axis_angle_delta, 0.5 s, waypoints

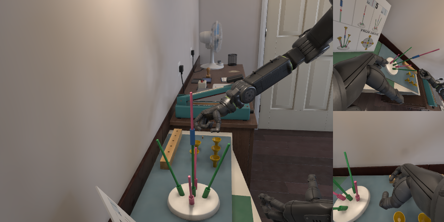R 438 -377 122, 40 60 -70, 82 -57 -1, 19, tips 13 17 90, 14 62 92, 6 37 62, -9 34 55, -18 34 49. L 397 49 191, -22 -96 -15, -88 13 45, 81, tips 13 10 103, 18 -89 104, 3 -90 105, -11 -90 102, -24 -88 86. Base. Camera 678 455 533, -12 -93 -36, -99 15 -5

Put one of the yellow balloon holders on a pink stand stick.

right position: -6.1 -10.8 -0.9; rotation: -0.25 0.23 -0.94 16.7; gripper: 1.9; thumb: 0.0 -0.1 0.1; index: 0.0 0.0 0.0; middle: 0.0 0.0 0.0; ring: 0.0 0.0 0.0; little: 0.0 0.0 0.0
left position: 0.0 0.0 0.0
